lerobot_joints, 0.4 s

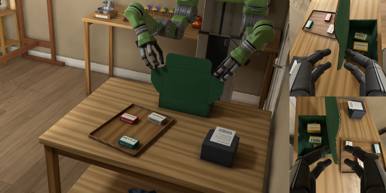R joints 9 65 32 25 88 -135 62, 733 -145 219, 25 56 -79, 97 -13 21, 32, tips 18 -24 146, 18 24 146, -18 24 146, -18 -24 146. L joints 8 60 42 19 85 -132 61, 727 144 219, 27 -55 -79, -96 -17 -21, 31, tips 18 23 147, 18 -24 147, -18 -24 147, -18 24 147. Torso joints 558. Base. Camera 2108 322 808, -83 -31 -46, -37 93 5
{"right_j1.pos": 8.5, "right_j2.pos": 65.4, "right_j3.pos": 31.6, "right_j4.pos": 24.9, "right_j5.pos": 88.3, "right_j6.pos": -134.9, "right_j7.pos": 61.5, "right_grip.pos": 25, "right_thumb_x.pos": 18.4, "right_thumb_y.pos": -24.2, "right_thumb_z.pos": 146.1, "right_index_x.pos": 18.4, "right_index_y.pos": 23.5, "right_index_z.pos": 146.3, "right_middle_x.pos": -18.4, "right_middle_y.pos": 23.6, "right_middle_z.pos": 146.3, "right_ring_x.pos": -18.4, "right_ring_y.pos": -23.8, "right_ring_z.pos": 146.4, "left_j1.pos": 8.3, "left_j2.pos": 60.3, "left_j3.pos": 41.9, "left_j4.pos": 19.3, "left_j5.pos": 85.4, "left_j6.pos": -132.1, "left_j7.pos": 61.0, "left_grip.pos": 25, "left_thumb_x.pos": 18.4, "left_thumb_y.pos": 23.5, "left_thumb_z.pos": 146.8, "left_index_x.pos": 18.4, "left_index_y.pos": -23.6, "left_index_z.pos": 146.5, "left_middle_x.pos": -18.4, "left_middle_y.pos": -23.6, "left_middle_z.pos": 146.5, "left_ring_x.pos": -18.4, "left_ring_y.pos": 23.6, "left_ring_z.pos": 146.6, "t1.pos": 558.2, "forward.pos": 0.0, "left.pos": 0.0, "turn_left.pos": 0.0}

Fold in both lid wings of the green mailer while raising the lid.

{"right_j1.pos": 8.5, "right_j2.pos": 59.5, "right_j3.pos": 32.6, "right_j4.pos": 28.2, "right_j5.pos": 86.5, "right_j6.pos": -132.6, "right_j7.pos": 59.0, "right_grip.pos": 25, "right_thumb_x.pos": 18.4, "right_thumb_y.pos": -24.1, "right_thumb_z.pos": 146.0, "right_index_x.pos": 18.4, "right_index_y.pos": 23.8, "right_index_z.pos": 146.4, "right_middle_x.pos": -18.4, "right_middle_y.pos": 24.3, "right_middle_z.pos": 146.0, "right_ring_x.pos": -18.4, "right_ring_y.pos": -23.6, "right_ring_z.pos": 146.2, "left_j1.pos": 8.3, "left_j2.pos": 54.5, "left_j3.pos": 42.9, "left_j4.pos": 22.4, "left_j5.pos": 83.6, "left_j6.pos": -129.7, "left_j7.pos": 58.4, "left_grip.pos": 25, "left_thumb_x.pos": 18.4, "left_thumb_y.pos": 23.7, "left_thumb_z.pos": 146.8, "left_index_x.pos": 18.4, "left_index_y.pos": -24.4, "left_index_z.pos": 146.3, "left_middle_x.pos": -18.4, "left_middle_y.pos": -24.4, "left_middle_z.pos": 146.3, "left_ring_x.pos": -18.4, "left_ring_y.pos": 24.4, "left_ring_z.pos": 146.3, "t1.pos": 558.3, "forward.pos": 0.0, "left.pos": -0.1, "turn_left.pos": 0.0}
